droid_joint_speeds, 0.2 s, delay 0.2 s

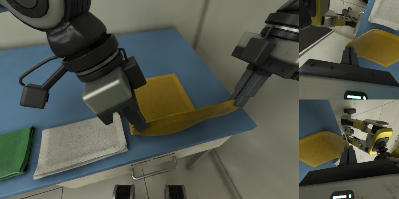R joints 104 62 -90 122 126 -94 -39, 291 -187 998, -33 24 -91, -93 -24 27, 3. L joints 118 36 -99 133 122 -59 17, 238 19 997, -17 -37 -91, 93 24 -27, 3. Torso joints 357. Base. Head 0 52. Camera 115 0 1223, 62 0 -79, 0 -100 0

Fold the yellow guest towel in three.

[-0.22, -0.25, -0.17, -0.14, -0.20, -0.02, 0.01, 1.00, -0.31, -0.09, -0.19, -0.17, -0.06, -0.03, -0.16, 1.00, 0.000, 0.000, 0.000, 0.00, 0.00, 0.00]
